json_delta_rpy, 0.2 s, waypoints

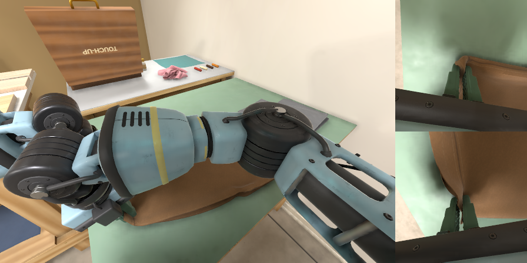R 413 123 19, 8 -16 -98, 44 -88 18, 8. L 540 182 20, 8 -16 -98, 45 -87 18, 8. Base. Head -9 39. Camera 237 -13 385, 77 -12 -63, -15 -99 0

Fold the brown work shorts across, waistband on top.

{"right": {"position": {"x": 1.5, "y": -3.8, "z": 59.5}, "rotation": {"roll": -0.1, "pitch": 0.3, "yaw": 0.0}, "grip": 0.06}, "left": {"position": {"x": 2.4, "y": -2.8, "z": 59.1}, "rotation": {"roll": 0.3, "pitch": 0.3, "yaw": 0.0}, "grip": 0.06}, "base": {"forward": -0.4, "left": -0.2, "turn_left": 0.0}, "head": {"pan": 0.3, "tilt": 1.0}}
